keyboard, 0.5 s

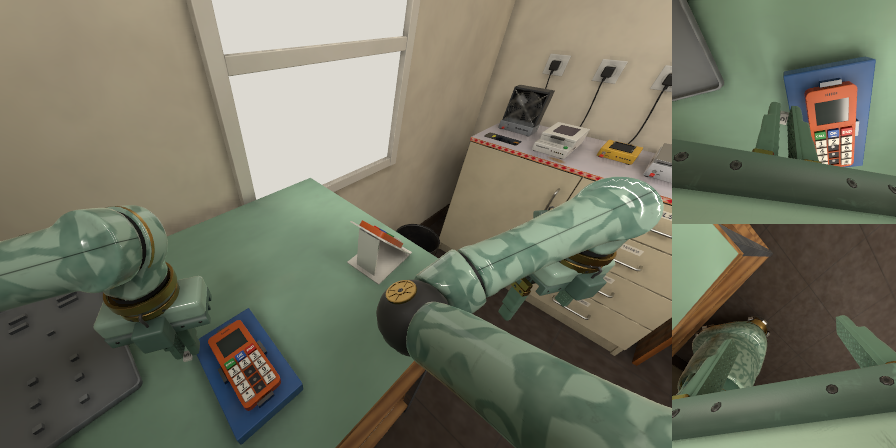R 354 415 280, 0 100 0, 97 0 23, 110. L -223 396 195, 0 100 0, 95 0 30, 10. Base. Camera 462, 0 63 77, 100 0 0

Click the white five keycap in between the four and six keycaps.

L> d81 s14 e51 x10
